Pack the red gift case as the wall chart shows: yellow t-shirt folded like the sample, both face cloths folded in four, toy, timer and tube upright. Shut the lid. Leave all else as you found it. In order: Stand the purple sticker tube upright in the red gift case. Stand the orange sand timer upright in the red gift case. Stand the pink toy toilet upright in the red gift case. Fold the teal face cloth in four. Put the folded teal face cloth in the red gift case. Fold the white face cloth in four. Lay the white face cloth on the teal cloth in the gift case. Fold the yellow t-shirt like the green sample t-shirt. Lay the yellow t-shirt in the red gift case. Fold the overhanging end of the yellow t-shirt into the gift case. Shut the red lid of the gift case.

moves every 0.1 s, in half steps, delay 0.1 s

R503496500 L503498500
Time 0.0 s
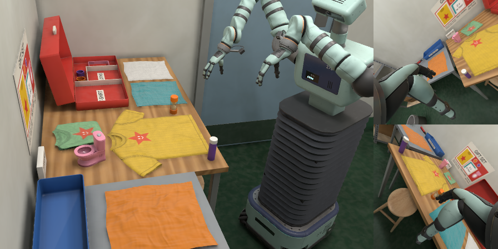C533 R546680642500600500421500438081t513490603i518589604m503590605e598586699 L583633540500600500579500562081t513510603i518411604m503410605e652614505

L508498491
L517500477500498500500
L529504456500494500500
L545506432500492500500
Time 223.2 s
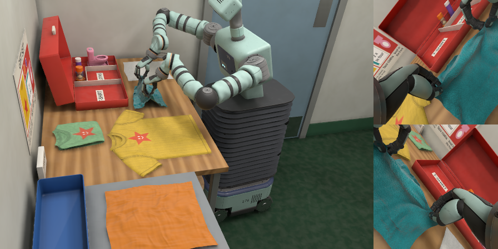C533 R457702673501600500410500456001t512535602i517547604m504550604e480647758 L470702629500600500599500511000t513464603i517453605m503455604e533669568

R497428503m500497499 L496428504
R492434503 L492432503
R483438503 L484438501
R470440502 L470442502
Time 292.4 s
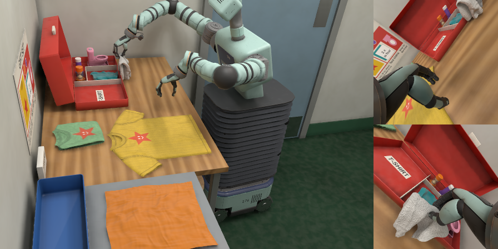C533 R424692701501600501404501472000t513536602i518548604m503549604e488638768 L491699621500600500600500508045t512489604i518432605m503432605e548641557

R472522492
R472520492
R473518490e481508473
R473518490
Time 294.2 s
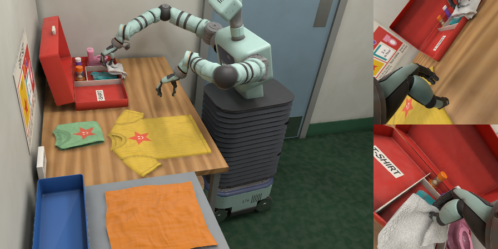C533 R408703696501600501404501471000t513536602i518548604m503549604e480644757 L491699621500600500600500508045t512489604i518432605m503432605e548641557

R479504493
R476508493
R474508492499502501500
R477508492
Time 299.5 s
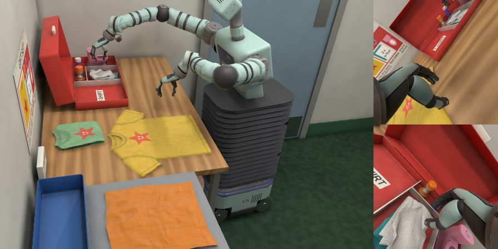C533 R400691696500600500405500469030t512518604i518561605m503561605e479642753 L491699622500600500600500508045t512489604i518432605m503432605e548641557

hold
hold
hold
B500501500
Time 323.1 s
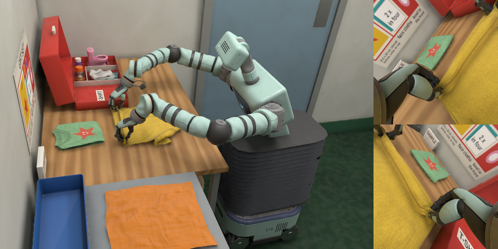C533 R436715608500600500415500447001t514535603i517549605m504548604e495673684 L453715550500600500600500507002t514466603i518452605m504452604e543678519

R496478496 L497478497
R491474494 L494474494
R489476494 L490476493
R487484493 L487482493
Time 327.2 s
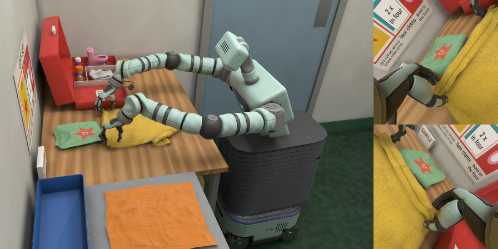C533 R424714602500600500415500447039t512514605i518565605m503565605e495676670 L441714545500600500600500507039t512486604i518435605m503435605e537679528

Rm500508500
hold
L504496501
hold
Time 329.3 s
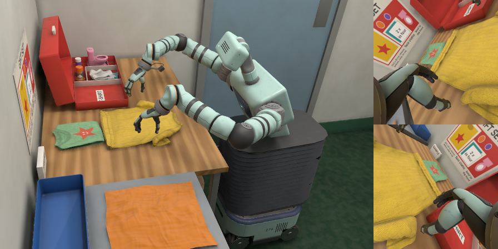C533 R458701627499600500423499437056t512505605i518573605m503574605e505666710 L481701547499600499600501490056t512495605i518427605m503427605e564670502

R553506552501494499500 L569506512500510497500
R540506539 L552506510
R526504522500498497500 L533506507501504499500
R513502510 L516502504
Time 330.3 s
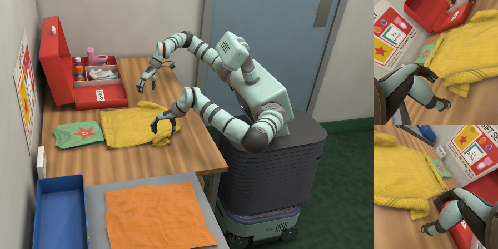C533 R467703636500600500425500434056t512505605i518573605m503574605e512666720 L492703549500600500599500485056t512495605i518427605m503427605e572670498

R500496500 L500496500
R500496500
hold
hold
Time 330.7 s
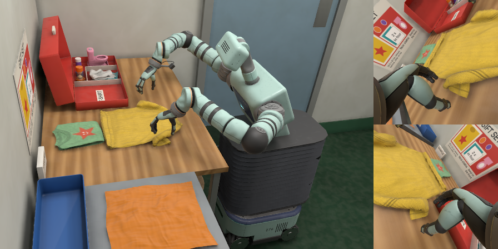C533 R467703636500600500425500434056t512505605i518573605m503574605e512666720 L492703549500600500599500485056t512495605i518427605m503427605e572670498

R503498500500502500500t500501500m500499500 L504498501500498500500t500499500i500501500m500501500
R503498500500506500500t500503500i500497500m500497500 L504498504500496500500t500497500i500503500m500503500
R504500499500510500500t501504500m500499500 L506498506500490500500t500496500m500501500
R504500499499514501500t501508500i500495500m500498500 L507500507500486500500t501492500i500505500m500502500
R504502499499516501500t500504500i500496500m500496500 L509502508500486500500t500496500m500504500
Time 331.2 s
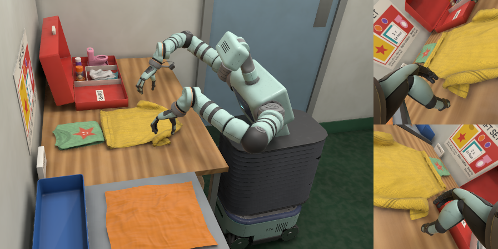C533 R467704635500600500421500439051t513508605i518571605m503572605e512666720 L493703550500600500600500491051t513492605i518429605m503428605e571669498

R504504499501516501500m500498500 L507502507500484500500t500497500m500502500
R504504499500516500500t500506500i500495500m500496500 L507502507500484500500i500502500m500502500
R504504499500518500500t500504500m500496500 L509504508500484500500t500496500i500505500m500505500
R506504497500518500500t500504500i500495500m500495500 L506504508500484500500
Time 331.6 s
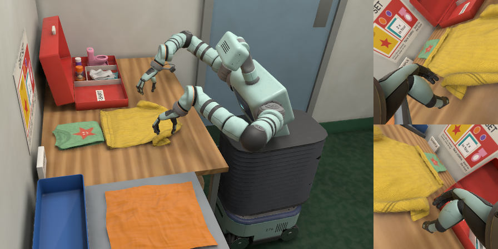C533 R467705635500600500414500449041t513513605i518566605m503568605e511666718 L494704551500600500600500503044t513488605i518433605m503431605e570668499

R506504497500516500500t500504500i500495500m500495500 L506504508500484500500t500496500i500505500m500505500
R504506499500516500500t500504500i500495500m500495500 L506506506500484500500t500496500i500505500m500505500
R504506499500518500500t500504500i500495500m500495500 L506506506500484500500t500496500i500505500m500505500
R503506497500518500500t500504500i500495500m500495500 L504508507500484500500t500496500i500505500m500505500
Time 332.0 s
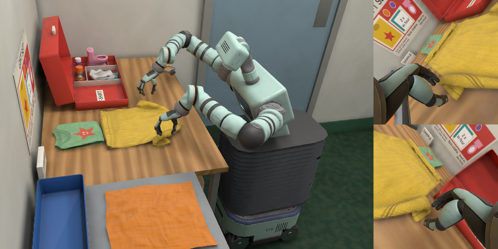C533 R468707634500600500408500461031t513518605i518560605m504562605e509665716 L495706553500600500599500515033t513484605i518439605m503438605e568667500

R504508496501516501500t500504500i500495500m500495500 L504508507500484500500t500496500i500505500m500505500
R506508497501516501500t500505500i500495500m500495500 L503508506499484501500t500496500i500505500m500505500
R504506499500516500500t500505500i500495500m500495500 L503508506499484501500t500495500i500505500m500505500
R504508499500514500500t500505500i500496500m500495500 L503508506500484500500t500495500i500504500m500505500
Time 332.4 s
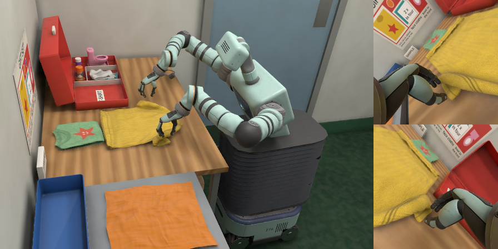C533 R469709634500600500404500474020t513523605i518554605m504556605e508665713 L495709554500600500596501527022t513479605i518445605m503444605e565667502

R503510497500512500500t500505500i500495500m500495500 L504510504500486500500t500495500i500505500m500505500
R503510497500510500500t499505500m500495500 L501510504500490500500t500495500i500504500m500505500
R504510496500506500500t500503499m500499499 L501512504500492500500t500495500i500505500m500505500
R503510497500506500500t500507498i499495498m500498499e494498486 L501514504500492500500t499495500i500505500m500505500
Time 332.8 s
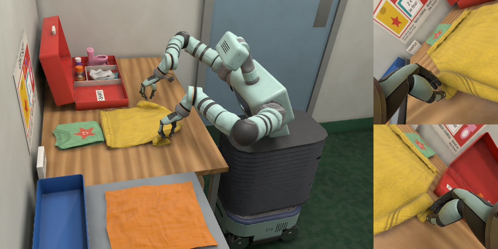C533 R469712633500600500402500482009t513528605i518549605m504550605e506665711 L495712555500600500593500537011t513473605i518451605m503450605e563667504

R503510497500506500500t500504500i500495500m500495500 L501512504500494500500t499495500i500505500m500505500
R503506497500504500500m500496501 L501508501500496500500t500495500i500506500m500505500
R501502499t500502501i500497501m500496501 L501506501500496500500t500495500m500505500
R501500499t500504500i500496500m500495500 Lt500495500m500502500
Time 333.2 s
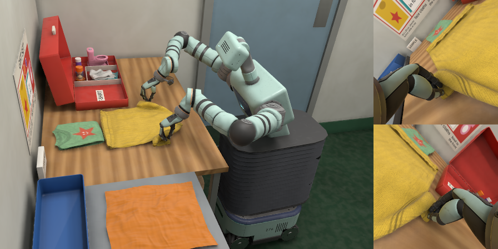C533 R469715632500600500401500485000t513532604i518544606m504547605e506664710 L495715556500600500591500541000t513468605i518456606m503456606e561667504

Rt500505500i500494499m500495500 Lt500494498i500504498m500502499
R503496500t500505500m500494500 Lt501489496i499507497m500504498
Rt500506500m500495500 Lt501491497i499506498
Rm500499499 Lt501496499i499503499m500502500
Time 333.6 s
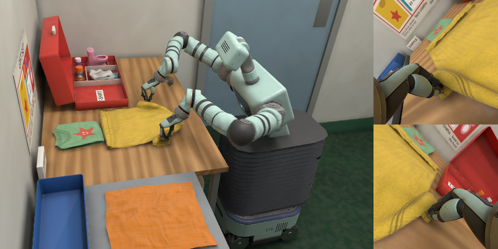C533 R469715632500600500401500485000t512534606i518541605m504541606e506664710 L495715556500600500591500541000t512464604i518458605m503458605e561667505

Rt501511496i499493497m500497498
Rt502518494i498490496m500494497 Lt501497499i500503499
Rt501502499i499501501m500501500 Lt501497499i500501500m500500499
R501498501 L503498500
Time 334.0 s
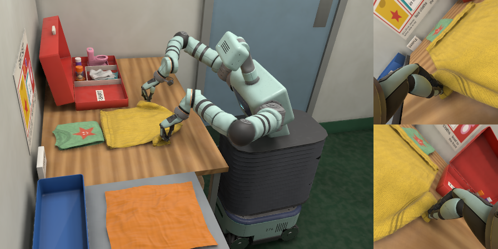C533 R469715632500600500401500485000t511535605i518539605m503540605e506664710 L495715556500600500591500541000t512466605i517459605m503459605e561667505

R501500501t501501499i501502501 L503500500i500501500
R503504500 L501504501t501496499i500502499m501501500
R503508500t501503499 L501508501
R503510500t501510498i499493497m500495499 L501508501
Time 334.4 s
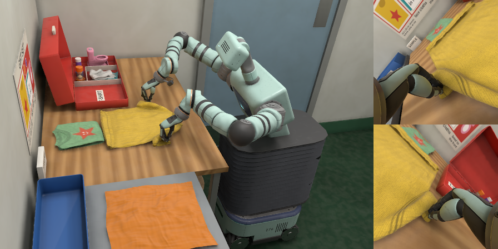C533 R469716632500600500401500485000t512535605i518543606m503542606e506665710 L495716556500600500591500541000t512466605i518459605m504458605e561668504

R503510500t502516496i498489496m500493498 L503508500t501491497i500506498m500503499
R503506500t502519494i498487494m501492497 L503506500t502485494i499509496m500504498
R503504500 L501502501t503484494i499509496m500504498
L501500501i498509496m500504498
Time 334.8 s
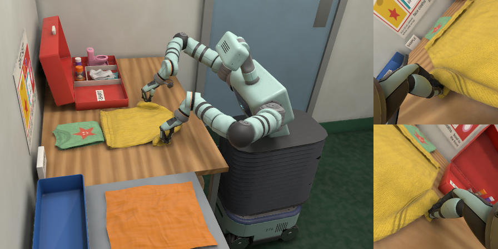C533 R469718632500600500401500485000t511538605i517541605m503539606e505666710 L495718556500600500591500541000t511464604i519460605m504459605e561669504

Lt503486495
Rt503517494
hold
hold
R500498503500496500500 L503498494500504500500m500505498
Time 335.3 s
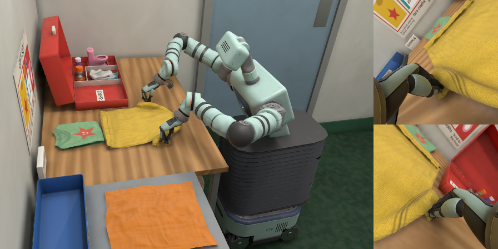C533 R469718632500600500401500485000t511538605i518541605m504539606e505666710 L495718556500600500591500541000t511462604i518460605m503460605e561669504

R499498507500490500500 L503498489500508500500
R497500514500484500500 L504498482500514500500
R497500520500476500500 L508498477500522500500t503487495
R500498523500472500500 L511500474500526500500
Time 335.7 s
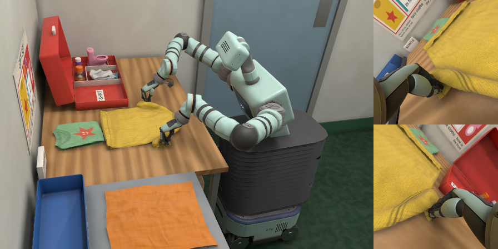C533 R468719635500600500404500473000t512537605i518541605m504539606e507668715 L496718552500600500595500531000t511462604i518461605m502460605e566671501

R503498525500470500500 L513500473500524500500
R504500524500470500500 L514498474500524500500i498510496
R510500521500470500500 L515500476500526500500
R514500520500470500500 L517500477500526500500
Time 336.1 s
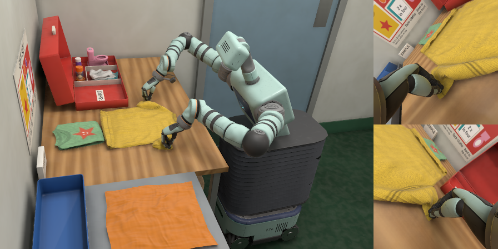C533 R469719640500600500412500452000t512538605i518541605m504539606e513669722 L499719546500600500599500512000t511462604i518462604m503461605e575673496

R517500517500470500500 L520500480500524500500
R521500518500470500500 L524500484500522500500
R526500520500472500500 L528500489501520499500
R530500521499472499500 L534500491501518499500
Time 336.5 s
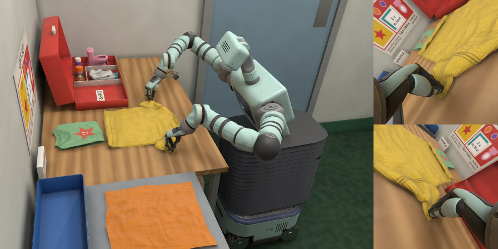C533 R473719644499600500425499434000t511538605i518541605m504539606e518670729 L503718543500600500600500495000t511462604i518462604m502460605e584673493

R533498521500472497500 L538500496500518500500
R531500520501480499500 L537500500500514500500
R531500517500486500500 L535500501501510499500
R533498515 L535500504
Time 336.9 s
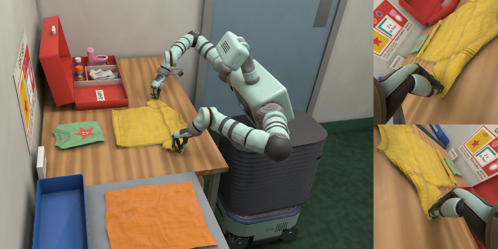C533 R480719648499600500437500423000t512539605i518541605m504538605e524669734 L511719542499600500599501484000t511462604i518462604m502460605e592672492

R533500513 L534500508
R533500510 L533500510
R531500505 L530500510
R524500504 L524500510
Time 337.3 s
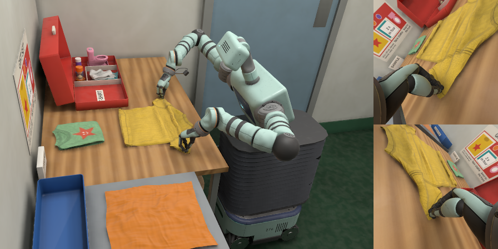C533 R487719650499600500437499422000t512539605i518541605m504538605e529668737 L518718544499600500599501483000t511462604i518463604m502460605e597670491

R516500504 L516500507
R510500501
L504500501
hold
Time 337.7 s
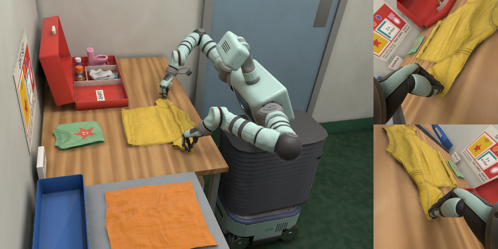C533 R489719650500600500437500422000t512539605i518541605m504538605e530668737 L519719545500600500599500483000t511462604i518463604m502460605e599670491

hold
R500494500 L501496501500500500500
R500488500t503515494m500496497 L501490501
R500480500500502500500t502510496i499492497m500499498 L501480501t503492497i499504498m501502498
R500472500500504500500t501504498i500496498m499501499 L501470501t503498499i499500500m501500499
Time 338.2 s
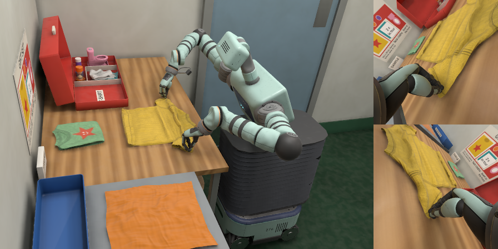C533 R489717650500600500437500422000t512539605i518542605m504538605e530668737 L519717545500600500599500483000t511462604i518462604m502460605e599670491

R500470500500504500500t501493500i500507501m499509500 L500470500t502508500i500491501m501492500
R500474497500504500500t501497500i500502500m500503500 L499472501t502502501i500493502m500498501
R497480494497506503500t501494500i500508501m500507501 L496478501500498503500t502507500i500490501m500493500
R496484493496506504500t501499500i500504501m500501501 L492484503500496506500t501503500i499496500m500497500
